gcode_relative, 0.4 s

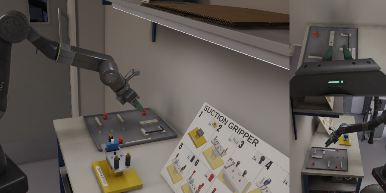R 603 -312 127, 62 -14 -77, -23 -97 0, 33. Base. Camera -212 -1095 644, 68 63 -38, 69 -72 6

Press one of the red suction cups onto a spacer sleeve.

G91 G1 X75.4 Y51.8 Z-20.4 A-0.5 B-0.7 C7.2 S32.6
